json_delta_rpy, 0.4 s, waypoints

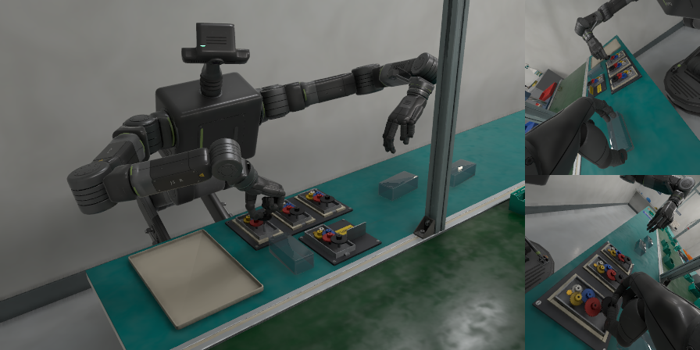R 504 -74 49, 0 0 -100, -9 100 0, 0, tips 17 35 106, 19 56 108, 7 45 63, -10 43 56, -22 42 51. L 502 380 121, 0 0 -100, -17 99 0, 59, tips 15 -10 125, 24 -84 125, 6 -84 125, -10 -40 66, -21 -39 60. Base. Camera 1400 -604 661, -78 46 -43, 54 84 -7

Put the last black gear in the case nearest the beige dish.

{"right": {"position": {"x": 0.3, "y": -1.0, "z": -2.0}, "rotation": {"roll": 0.1, "pitch": -0.2, "yaw": -0.1}, "thumb": {"thumb_x": 0.5, "thumb_y": 4.6, "thumb_z": -1.8}, "index": {"index_x": 0.4, "index_y": -4.9, "index_z": -2.5}, "middle": {"middle_x": 0.0, "middle_y": 0.1, "middle_z": 0.0}, "ring": {"ring_x": -0.1, "ring_y": 0.3, "ring_z": -0.2}, "little": {"little_x": 0.8, "little_y": -0.8, "little_z": 0.6}}, "left": {"position": {"x": 0.2, "y": 0.2, "z": -0.2}, "grip": 0.63, "thumb": {"thumb_x": 0.2, "thumb_y": 0.4, "thumb_z": 0.0}, "index": {"index_x": -0.1, "index_y": 0.5, "index_z": 0.0}, "middle": {"middle_x": 0.0, "middle_y": 0.3, "middle_z": 0.0}, "ring": {"ring_x": 0.0, "ring_y": 0.0, "ring_z": 0.1}, "little": {"little_x": 0.4, "little_y": 0.1, "little_z": -0.2}}, "base": {"forward": 0.1, "left": 0.1, "turn_left": 0.0}}
